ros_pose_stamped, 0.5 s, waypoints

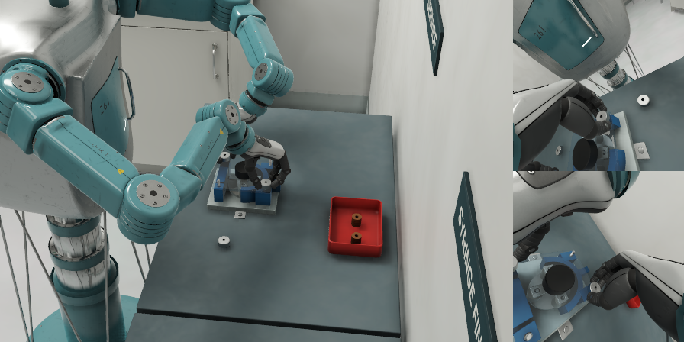R 471 -43 72, 0 1 -100, 90 43 0, 17, tips 14 31 124, 24 62 126, 7 63 125. L 368 46 71, 0 -1 -100, 93 37 0, 17, tips 17 -31 124, 25 -62 126, 6 -62 125. Base. Camera 600 -1296 1062, -9 79 -61, 99 12 0
right_pose: {position: {x: 0.4707, y: -0.0426, z: 0.0720}, orientation: {x: -0.532, y: -0.847, z: -0.004, w: 0.002}}
right_gripper: {position: 0.0167}
right_thumb: {thumb_x: 0.0143, thumb_y: 0.0307, thumb_z: 0.1240}
right_index: {index_x: 0.0241, index_y: 0.0620, index_z: 0.1256}
right_middle: {middle_x: 0.0066, middle_y: 0.0628, middle_z: 0.1251}
left_pose: {position: {x: 0.3684, y: 0.0457, z: 0.0713}, orientation: {x: 0.563, y: 0.826, z: -0.003, w: 0.000}}
left_gripper: {position: 0.0166}
left_thumb: {thumb_x: 0.0169, thumb_y: -0.0305, thumb_z: 0.1237}
left_index: {index_x: 0.0246, index_y: -0.0621, index_z: 0.1257}
left_middle: {middle_x: 0.0061, middle_y: -0.0621, middle_z: 0.1250}
base: {forward: 0.0000, left: 0.0000, turn_left: 0.000}

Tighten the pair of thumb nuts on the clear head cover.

right_pose: {position: {x: 0.4716, y: -0.0432, z: 0.0728}, orientation: {x: -0.573, y: -0.820, z: -0.002, w: -0.001}}
right_gripper: {position: 0.0020}
right_thumb: {thumb_x: 0.0183, thumb_y: 0.0467, thumb_z: 0.1190}
right_index: {index_x: 0.0223, index_y: 0.0525, index_z: 0.1226}
right_middle: {middle_x: 0.0063, middle_y: 0.0561, middle_z: 0.1224}
left_pose: {position: {x: 0.3698, y: 0.0449, z: 0.0723}, orientation: {x: 0.604, y: 0.797, z: 0.002, w: 0.000}}
left_gripper: {position: 0.0018}
left_thumb: {thumb_x: 0.0143, thumb_y: -0.0444, thumb_z: 0.1196}
left_index: {index_x: 0.0228, index_y: -0.0534, index_z: 0.1220}
left_middle: {middle_x: 0.0060, middle_y: -0.0552, middle_z: 0.1221}
base: {forward: 0.0003, left: 0.0000, turn_left: 0.000}
